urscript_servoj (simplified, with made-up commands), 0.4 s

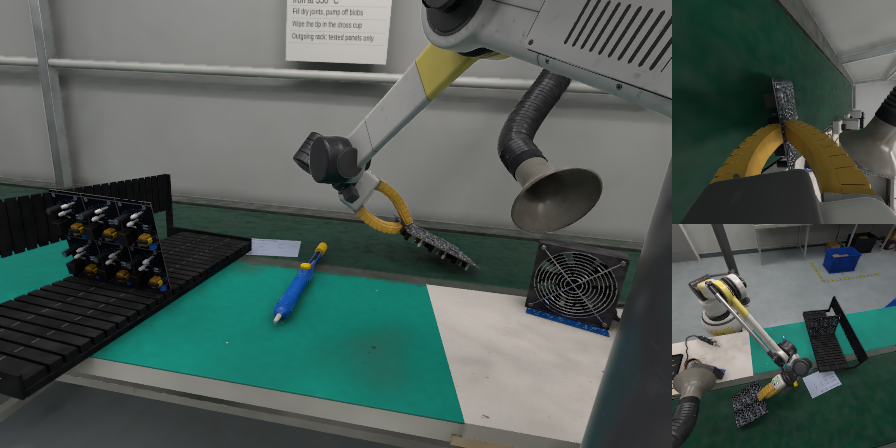R joints -37 68 124 -53 109 14, 667 235 76, 21 -80 -57, 14 -55 82, 1. Torso joints 27. Camera -120 290 282, 96 13 -26, 15 -99 6
servoj([-0.6485, 1.1826, 2.1649, -0.9300, 1.8939, 0.2384])
rq_move(252)
set_torso([0.027])

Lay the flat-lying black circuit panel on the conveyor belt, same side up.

servoj([-0.6732, 1.2982, 2.1957, -0.9033, 1.9106, 0.2582])
rq_move(255)
